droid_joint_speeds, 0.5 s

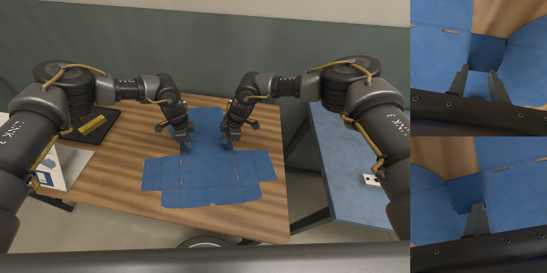R joints 85 15 -114 79 -55 5 61, 563 -102 69, -1 19 -98, -100 -7 -1, 0. L joints 85 9 -112 76 -56 3 67, 562 56 72, 1 -18 -98, 100 -2 2, 36. Torso joints 788. Base. Head -2 53. Camera 124 -2 695, 59 -2 -80, -3 -100 0

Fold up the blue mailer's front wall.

[0.00, 0.02, 0.02, 0.91, -0.27, -0.51, 0.78, 1.00, 0.16, -0.22, -0.25, 0.20, 0.00, 0.05, -0.72, 0.00, -0.002, 0.000, 0.000, 0.000, 0.00, 0.00]
